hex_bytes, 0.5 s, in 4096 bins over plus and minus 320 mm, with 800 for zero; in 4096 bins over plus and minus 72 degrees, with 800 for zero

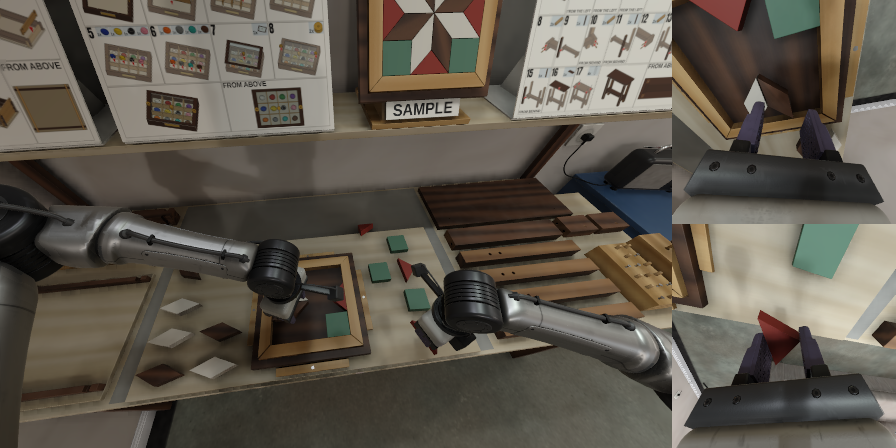R 204 511 124, 0 100 0, 87 0 50, 37. L -99 502 174, 0 100 0, -29 0 -96, 46. Base. Head 5 51. Camera 617, 0 78 63, 100 0 0

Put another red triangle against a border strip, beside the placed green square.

8676B57C47FE7FE4AAB4589682D7F88027FEAF082A800800800800800
